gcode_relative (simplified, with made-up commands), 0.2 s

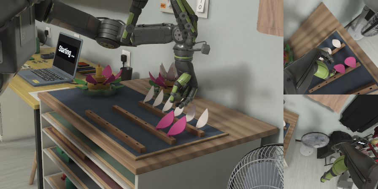R 422 -380 386, 0 -1 -100, 100 0 0, 96, tips 15 -12 123, 21 106 124, 4 106 125, -13 107 122, -28 104 102. L 553 76 110, -50 -27 -82, -72 -40 57, 20, tips 15 -29 124, 24 -65 125, 6 -64 125, -10 -40 66, -22 -39 59. Base. Camera 334 -1086 493, 9 95 -29, 100 -8 4

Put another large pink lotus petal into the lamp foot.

T2 G91 G1 X-4.0 Y-1.4 Z-14.2 A-0.6 B0.0 C0.5 S20.0
